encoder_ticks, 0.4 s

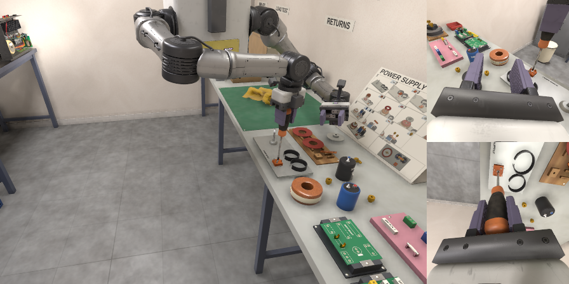R joints 86 4 -96 92 -95 85 -98, 454 92 1041, 1 -1 -100, -12 99 -1, 29. L joints -2 48 -12 110 -49 30 -97, 477 271 1016, 61 -79 -1, -78 -60 -21, 46. Torso joints 502. Base. Camera 1089 -418 1429, -79 32 -52, 38 92 0
3026,2092,956,3096,971,3011,929,29,2020,2596,1916,3294,1494,2394,948,46,502,0,0,2048

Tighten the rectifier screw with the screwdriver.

3010,2092,972,3089,963,3030,1551,0,2020,2596,1916,3295,1494,2394,949,46,502,0,0,2048
